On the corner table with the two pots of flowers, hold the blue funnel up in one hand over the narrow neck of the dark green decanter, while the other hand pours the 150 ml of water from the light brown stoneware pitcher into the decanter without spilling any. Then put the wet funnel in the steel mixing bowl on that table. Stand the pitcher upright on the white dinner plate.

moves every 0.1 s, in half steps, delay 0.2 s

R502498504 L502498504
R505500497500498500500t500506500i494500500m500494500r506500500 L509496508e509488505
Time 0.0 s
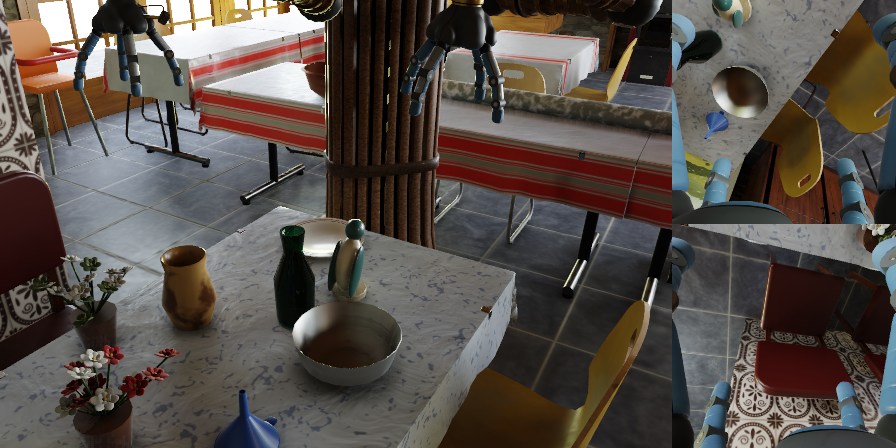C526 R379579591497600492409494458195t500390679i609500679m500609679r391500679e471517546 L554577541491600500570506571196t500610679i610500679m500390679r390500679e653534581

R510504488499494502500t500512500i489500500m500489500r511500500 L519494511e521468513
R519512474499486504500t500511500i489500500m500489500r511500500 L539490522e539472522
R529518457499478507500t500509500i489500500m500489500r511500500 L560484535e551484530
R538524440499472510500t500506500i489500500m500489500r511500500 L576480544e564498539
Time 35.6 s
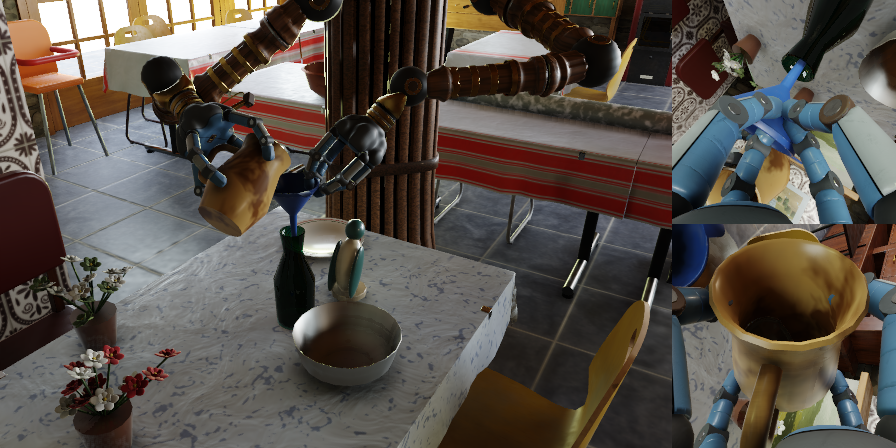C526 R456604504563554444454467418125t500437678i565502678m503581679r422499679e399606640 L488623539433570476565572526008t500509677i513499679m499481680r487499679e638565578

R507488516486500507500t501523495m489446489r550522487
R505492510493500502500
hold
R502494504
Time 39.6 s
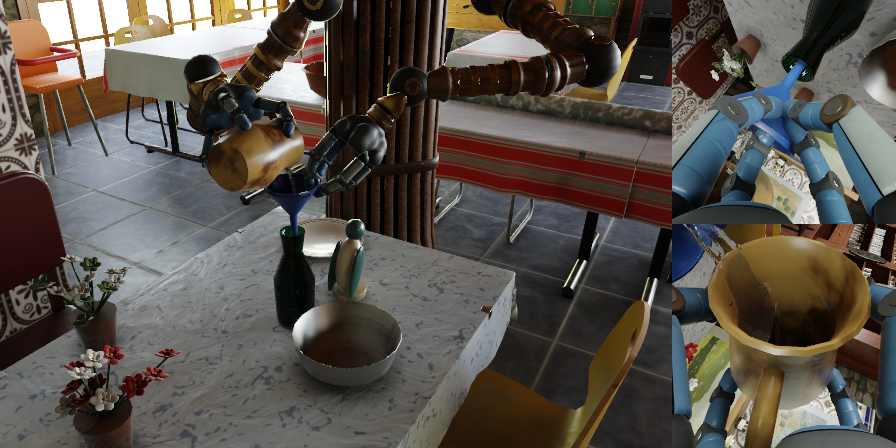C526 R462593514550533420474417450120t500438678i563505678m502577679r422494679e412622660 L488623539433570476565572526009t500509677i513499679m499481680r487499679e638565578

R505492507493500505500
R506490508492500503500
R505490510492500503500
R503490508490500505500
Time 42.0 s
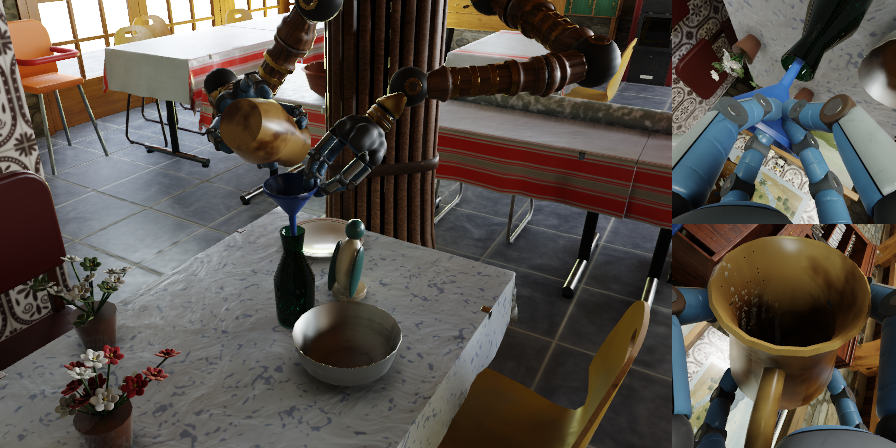C526 R466587521545511411495401486119t500438677i563505678m503577679r423494679e426631673 L488623539433570476565572526009t500509677i511497679m500481681r488498679e638565578

hold
hold
hold
R498496499504502498500
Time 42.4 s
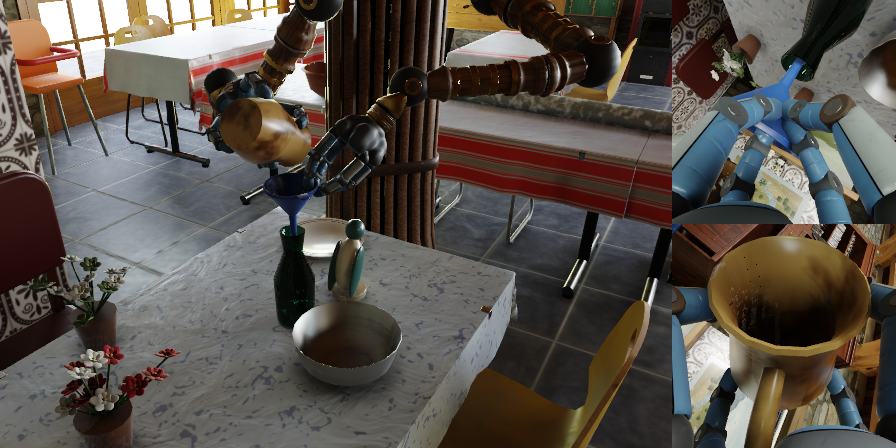C526 R466587521545511412495401486119t500438677i563505678m503577679r423494679e426631673 L488623539433570476565572526009t500509677i511497679m500481681r488498679e638565578

R495498493511502493500
R493502486520500488500
R489504482529500485500
R487504478532500480500
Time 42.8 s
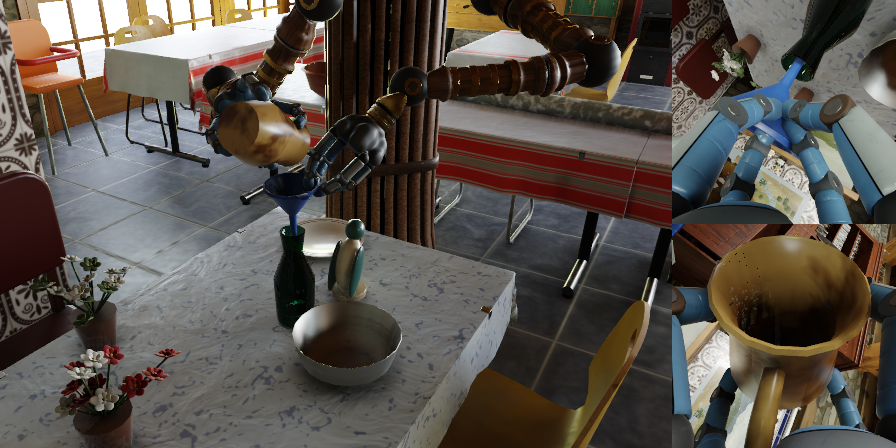C526 R465588519545515412491403479119t500438677i563505678m503577679r423494679e425631671 L488623539433570476565572526009t500509677i511497679m500481681r488498679e638565578

R485506477535500480500
R487508478537500479500
R487508478537502479500 Li496499498
R487512478535502480500
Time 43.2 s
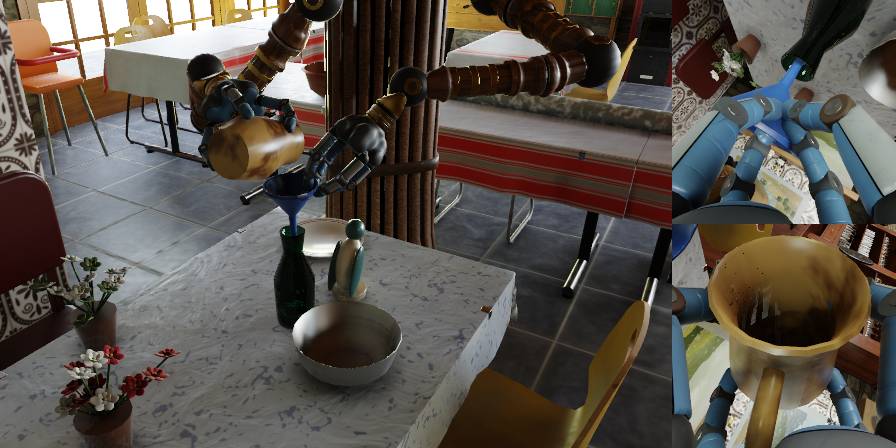C526 R462591514549531419478414454119t500438677i563506678m503577679r423494679e414624661 L488623539433570476565572526009t500509677i511497679m500481681r488498679e638565578

R488514480535500480500
R487516481535500480500
R486518480535502480500
R484518476535502480500i447493479
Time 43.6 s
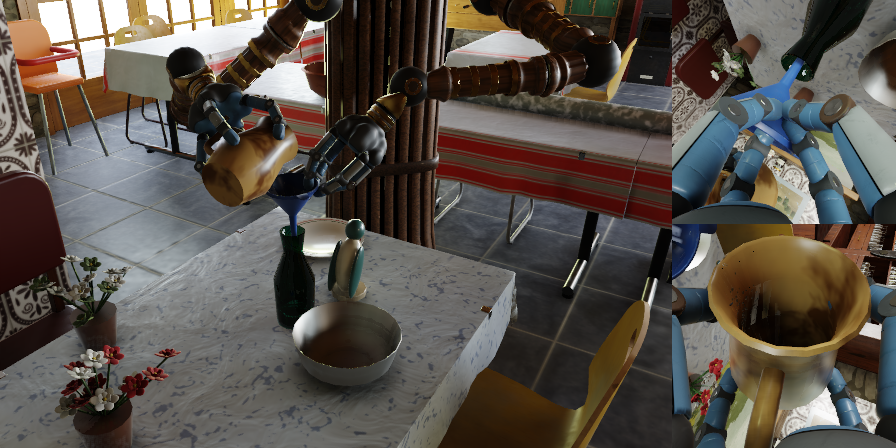C526 R459595509555544430465436432119t500438677i563506678m502577679r423494679e404614650 L488623539433570476565572526009t500509677i511498679m500481681r488498679e638565578

R482518472535500480500
R482518469535500480500
R479520469535502480500
R477528475534502482500 L503494503
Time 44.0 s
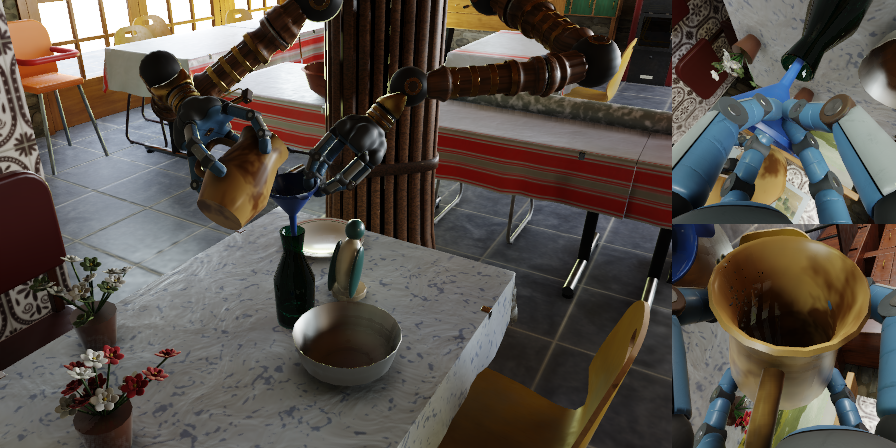C526 R455601503564553444456465417119t500438677i563506678m502577679r423494679e398605639 L488623539433570476565572526009t500509677i511498679m500481681r488498679e638565578

R472538481530502483500 L502490504
R461556496522502487500 L502478504
R448570511516502490500 L502466504
R431572525515502492500e510518506 L503450503503498500500
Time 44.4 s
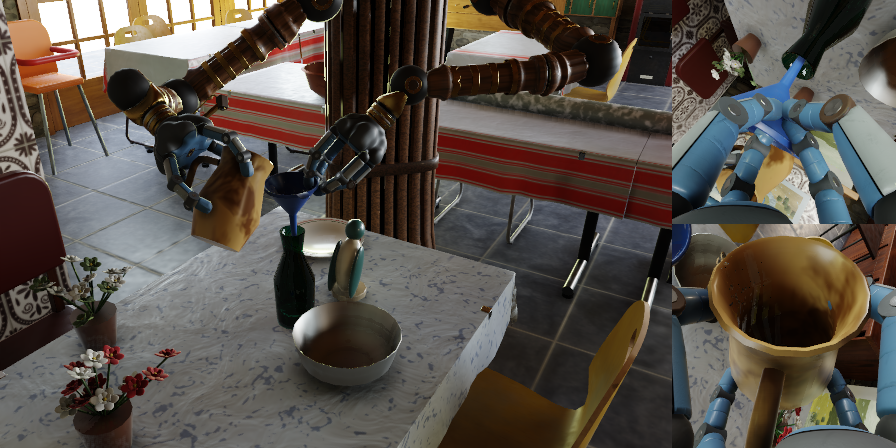C526 R450608497571556456452491412119t500438677i563506678m502577679r423494679e396599629 L488622539433570476565572526009t500509677i511498679m500481681r488498679e638565578

R418564538514502493500 L505440497506494502500
R415548551511504493500 L510446488513488503500e498482496
R420528566512504495500 L514456478517480504500
R446512588512502495500 L519472469522474505500
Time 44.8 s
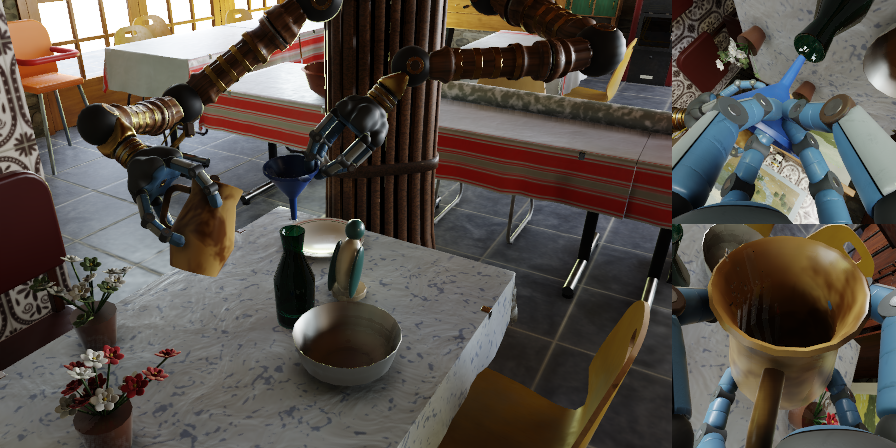C526 R433625503575554462451507413119t500438677i563506678m502577679r423494679e398603631 L489611538433570476563571531009t500509677i511498679m500481681r488498679e639559577

R476502605512500495500 L524488463527470505500
R508502617512500495500 L527500460529468506500
R529502620511502493500 L525506461527468505500t500499499
R545508620512500492500 L524514463527468505500
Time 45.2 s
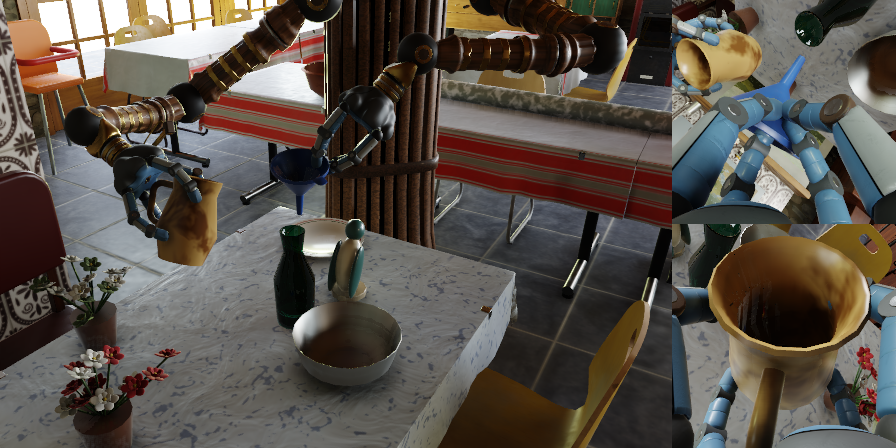C526 R423629523577554465450517415119t500438677i563506678m502577679r423494679e397605645 L493607530435572476552565556009t500509677i511498679m500481681r488498679e639558577

R553512616513500490500e542542580 L523520464529466506500
R560516614513498490500e552544578 L521528466529466506500
R564518613512498492500 L520532470527468505500t500498499
R566518611512498492500 L518534473527468505500
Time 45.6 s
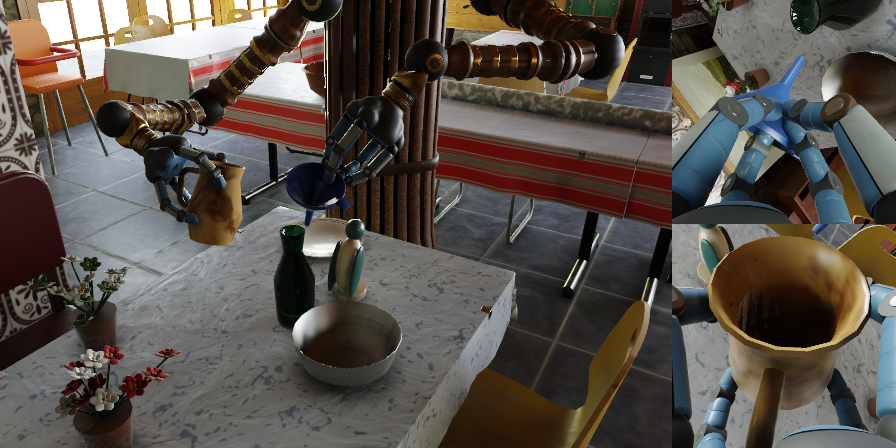C526 R433632549579552468449527418119t500438677i563506678m502577679r423494679e405615667 L498611521438575477532551580010t500510677i511498679m500481681r488498679e639561577

R567520610514498493500e542508586 L515538476527468505500
R567524607515498492500e531488593 L514538478527468505500
R567528607513500490500e541490590 L514540478527466505500
R569530607512500492500e554496585 L512540476527466505500
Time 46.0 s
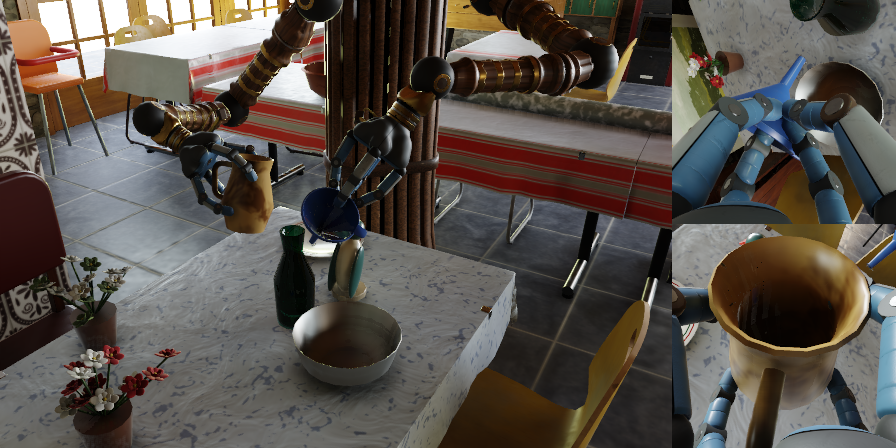C526 R447637572582550472450537422119t500438677i563506678m503577679r423494679e419622688 L502620514441578479509532594010t500510677i511498679m500481681r488498679e637566578

R572532604512498492500e557494581 L512538474527468505500
R571534602513498490500e556484579 L512538474527468505500
R569538601515498492500e554476578 L512538474527468505500
R570544599514498493500e553470574 L513538472527468505500
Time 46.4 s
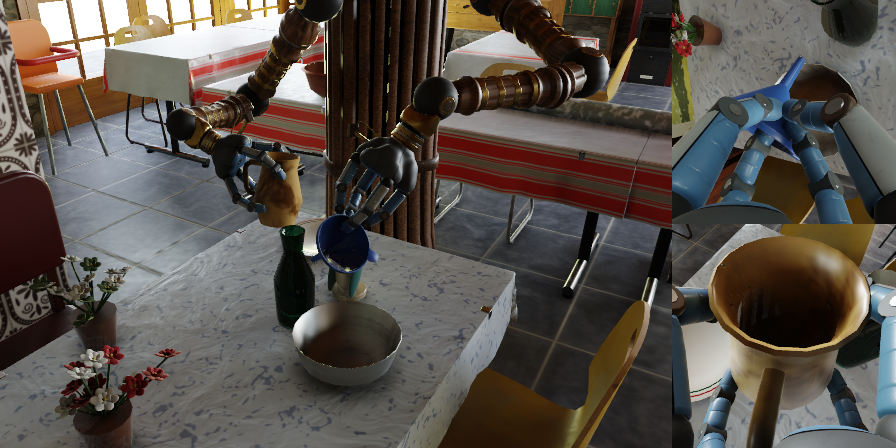C526 R460644592584547474451546426119t500438677i563506678m503577679r423495679e432621710 L504628509443580481487513598010t500510677i511498679m500481681r488498679e633571578

R569550595512500492500e556470566 L513536469527466505500
R559552585512500492500e561482552 L511534472526468506500
R551550573511500493500e551486536 L511534475525470505500
R541540556508498497500e529486525 L509534477523470504500
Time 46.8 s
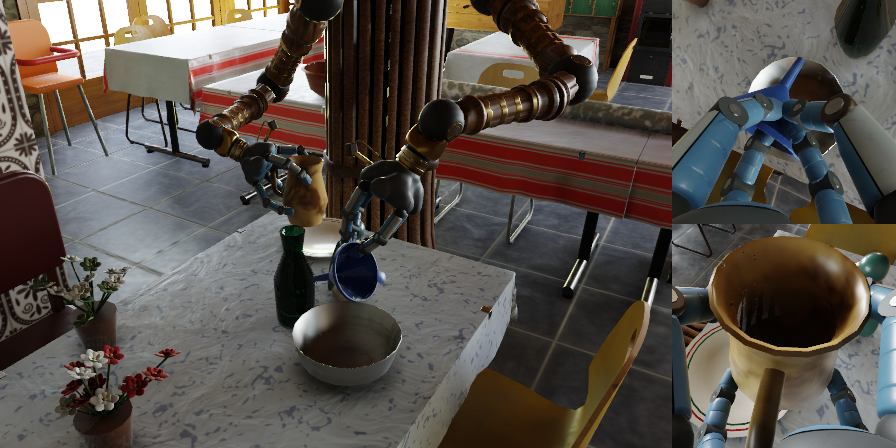C526 R477656615587544478454557432119t500438677i563506678m503577679r423495679e447615728 L507638502444581486460488591010t500510677i511498679m500481681r488498679e628576578

R530528542507498498500 L507532480523472504500
R519516524 L507526485517478504500
R508506512503498500500 L504518493512486502500
L504508498504492501500
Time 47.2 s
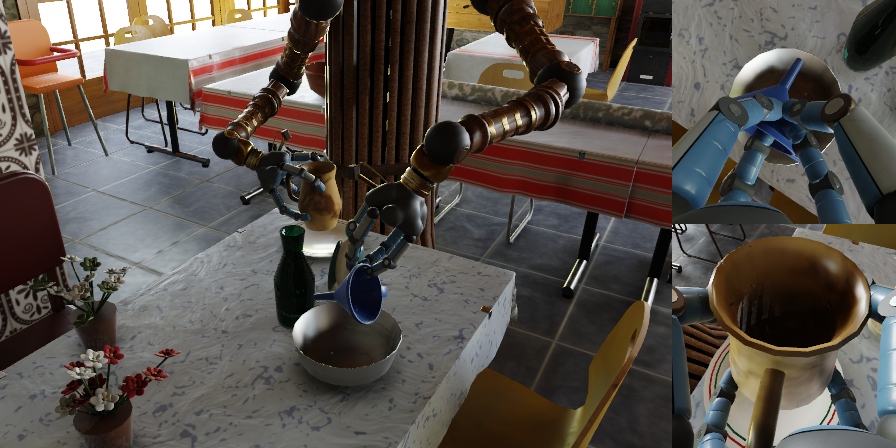C526 R485664626589542480456562435119t500438677i563506678m503577679r423495679e456611736 L508646496444582489442470576010t500510677i511498679m500481681r488498679e622579578

Lr504499498
L503498503500500500500
hold
hold
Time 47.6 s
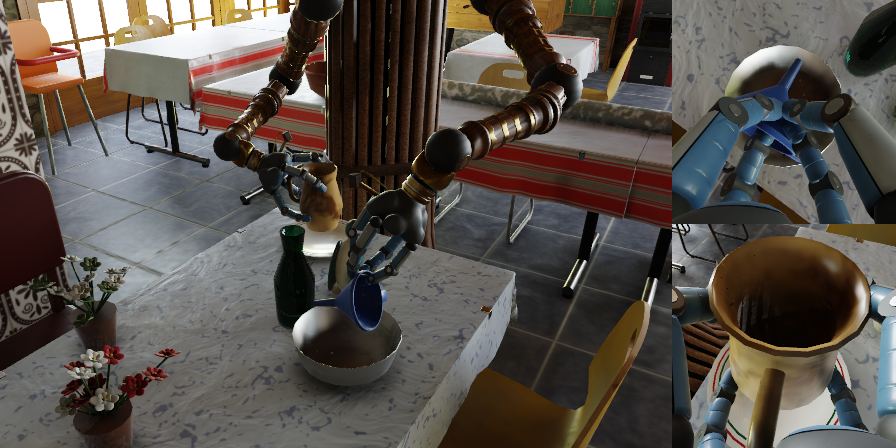C526 R485665626589542481456563435119t500438677i563506678m503577679r423495679e456611736 L509648496443582489439467572010t500510677i511498679m500481680r488498679e620580579

R500496503501500498500
hold
hold
hold
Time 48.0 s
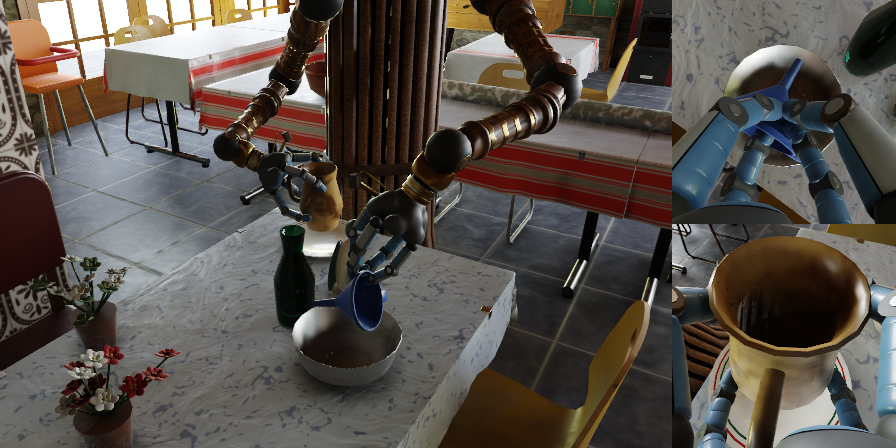C526 R485665627589541481457563436119t500438677i563506678m503577679r423495679e456611736 L509648495443582490439467572010t500510677i511498679m500481680r488499679e620580579

hold
Ri447492479m496446486
hold
hold
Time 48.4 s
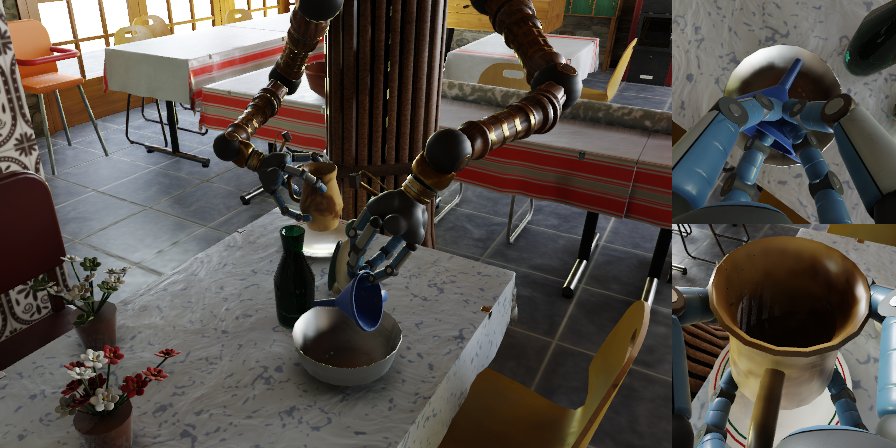C526 R485665627589541481457563436119t500438677i563506678m503577679r423495679e456611736 L509648495443582490439467572010t500510677i511498679m500481680r488499679e620580579

hold
hold
hold
hold
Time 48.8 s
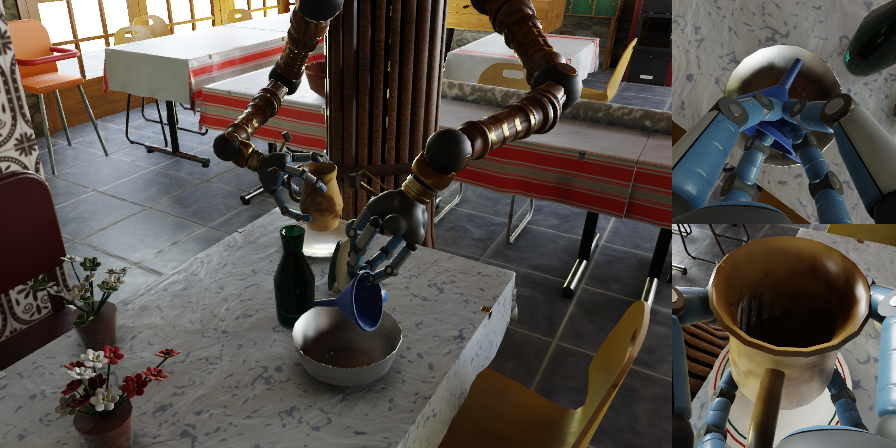C526 R485665627589541481457563436119t500438677i563506678m503577679r423495679e456611736 L509648495443582490439467572010t500510677i511498679m500481680r488499679e620580579

hold
hold
hold
hold
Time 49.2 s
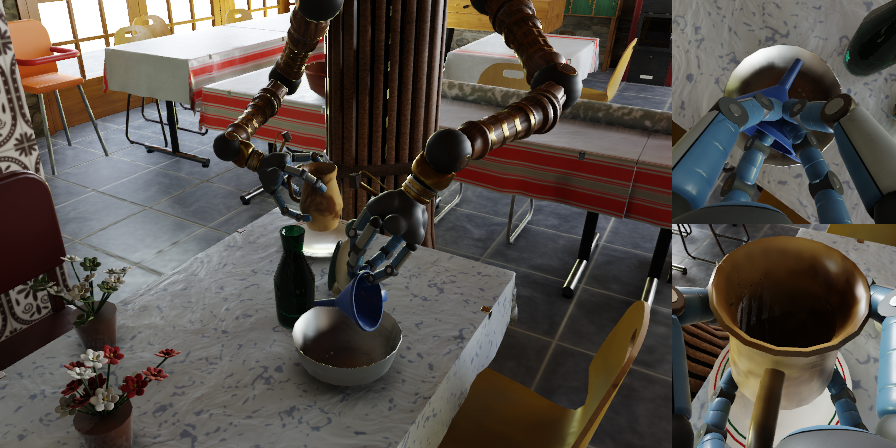C526 R485665627589541481457563436119t500438677i563506678m503577679r423495679e456611736 L509648495443582490439467572010t500510677i511498679m500481680r488499679e620580579

hold
hold
hold
hold
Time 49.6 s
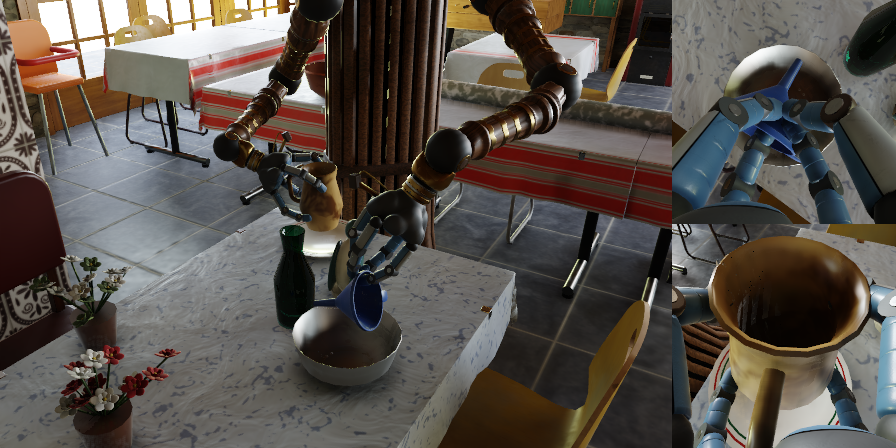C526 R485665627589541481457563436119t500438677i563506678m503577679r423495679e456611736 L509648495443582490439467572010t500510677i511498679m500481680r488499679e620580579

hold
hold
hold
hold
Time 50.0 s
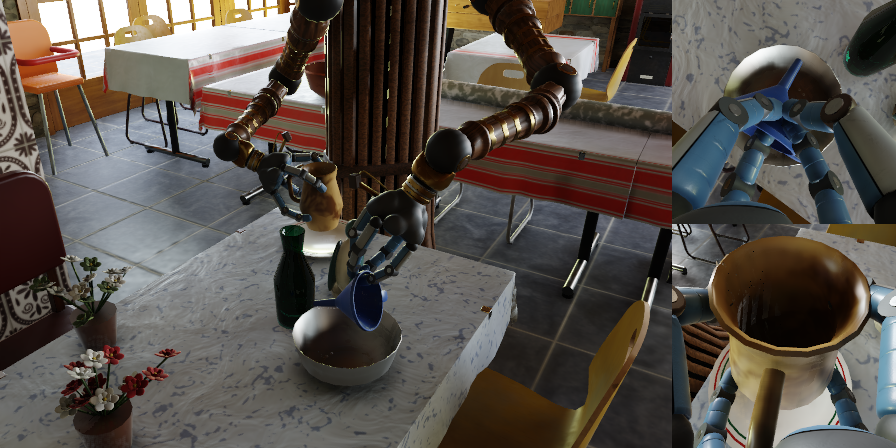C526 R485665627589541481457563436119t500438677i563506678m503577679r423495679e456611736 L509648495443582490439467572010t500510677i511498679m500481680r488499679e620580579

hold
hold
hold
hold
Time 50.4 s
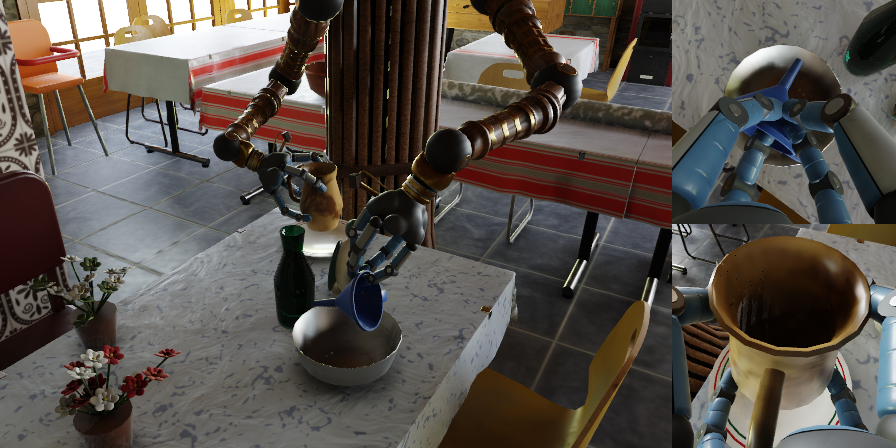C526 R485665627589541481457563436119t500438677i563506678m503577679r423495679e456611736 L509648495443582490439467572010t500510677i511498679m500481680r488499679e620580579

hold
L503500503
L502510501
L503524500
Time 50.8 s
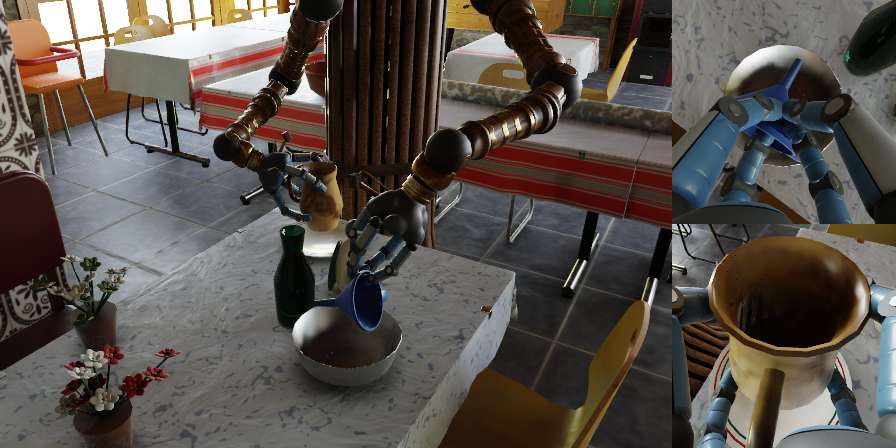C526 R485665627589541481457563436119t500438677i563506678m503577679r423495679e456611736 L509648495443582490439467572010t500510677i511498679m500481680r488499679e620580579

L503546500503502500500
L504564498504504501500
R502498501 L504572498
L504568498503502500500
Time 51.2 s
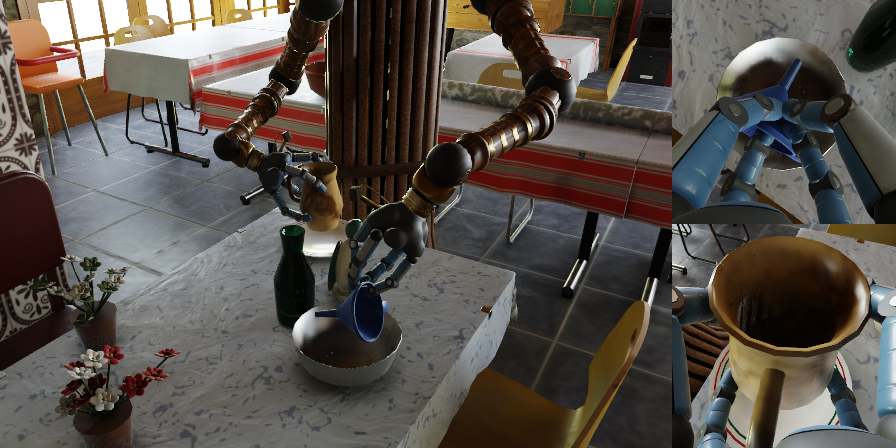C526 R485665627589542481457563436119t500438677i563506678m503577679r423495679e456611736 L509654495444582491439466572010t500510677i511498679m500481680r488499679e617582579

L503556500
L502542501
L503524503i495499498
L503512503
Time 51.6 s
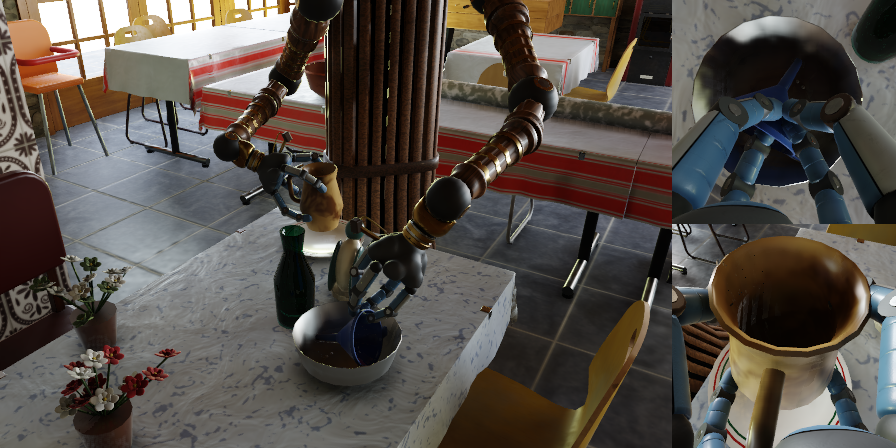C526 R485665626589542481457563436119t500438677i563506678m503577679r423495679e456611736 L510670494443582495441464572010t500510677i511498679m500481680r488499679e609588581

L502504501
hold
hold
hold
